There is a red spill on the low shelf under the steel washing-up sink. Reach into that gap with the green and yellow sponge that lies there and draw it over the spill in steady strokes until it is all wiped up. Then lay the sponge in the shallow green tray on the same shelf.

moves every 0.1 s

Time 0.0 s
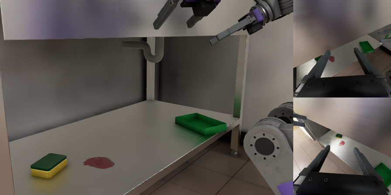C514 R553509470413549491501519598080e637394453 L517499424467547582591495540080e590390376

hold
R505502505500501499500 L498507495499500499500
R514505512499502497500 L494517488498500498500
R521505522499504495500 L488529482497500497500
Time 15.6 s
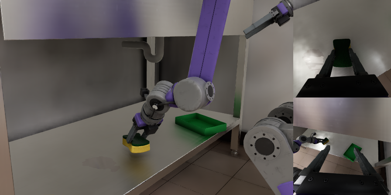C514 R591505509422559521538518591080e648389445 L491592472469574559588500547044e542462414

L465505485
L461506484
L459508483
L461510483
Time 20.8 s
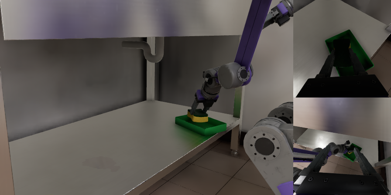C514 R591505509422559521538518591080e648389445 L558588540488574566598500518044e577465441

L511500510
L503500503500501500500
hold
hold
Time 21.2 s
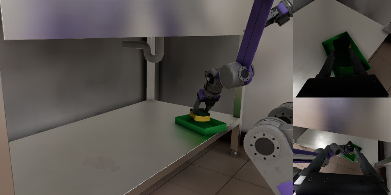C514 R591505509422559521538518591080e648389445 L560588542489574566599500517044e579466442

L500507500
L500515500
L500519501
L500518501
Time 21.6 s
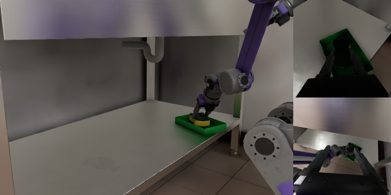C514 R591505509422559521538518591080e648389445 L560594542489574566599500517044e579471442

L500515501
L500512500
L500507500
hold
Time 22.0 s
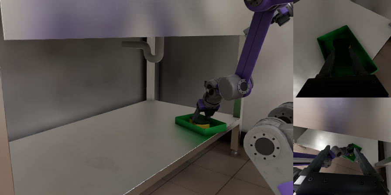C514 R591505509422559521538518591080e648389445 L560598543489574566599500517044e580476442

hold
hold
L500501500499500500527
hold
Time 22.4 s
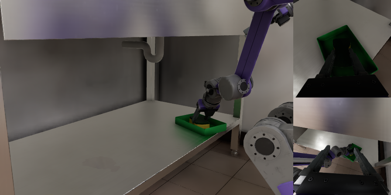C514 R591505509422559521538518591080e648389445 L560598542489574566599500517047e580476442

hold
hold
hold
hold
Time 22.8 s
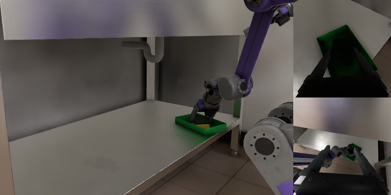C514 R591505509422559521538518591080e648389445 L560598543489574566599500517071e580476442

L501493499
L501481497
L502468492
L504458486
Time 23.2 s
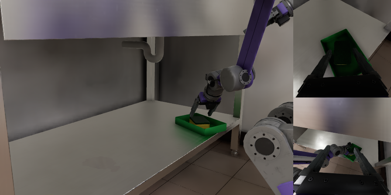C514 R591505509422559521538518591080e648389445 L561588540489574566599500517071e579468442

L509455483501502500500
L516459482501504500500
L526469484501508500500
L537483487502512500500
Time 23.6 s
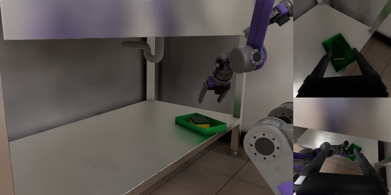C514 R591505509422559521538518591080e648389445 L568573533493574567599500510071e580449439

L543497490502514500500
L546506493502515500500
L542510495502514499500
L534509496502512499500
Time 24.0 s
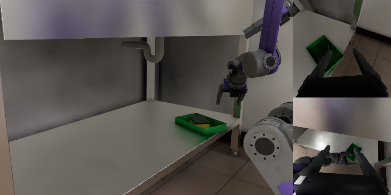C514 R591505509422559521538518591080e648389445 L588575529509571570599500487071e583449440

L522506498501508500500
L509503499
hold
hold
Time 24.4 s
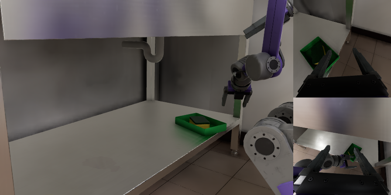C514 R591505509422559521538518591080e648389445 L592576529512571570598501483071e585451441

hold
hold
L500500500
hold
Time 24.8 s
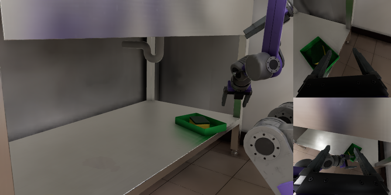C514 R591505509422559521538518591080e648389445 L592576529512571570598500483071e585451441

hold
hold
hold
hold
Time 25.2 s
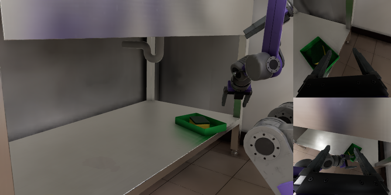C514 R591505509422559521538518591080e648389445 L592576529512571570598500483071e585451441

hold
hold
hold
hold
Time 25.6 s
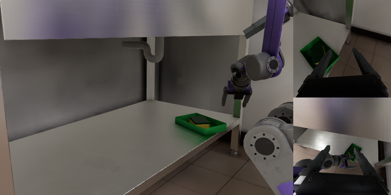C514 R591505509422559521538518591080e648389445 L592576529512571570598500483071e585451441

done
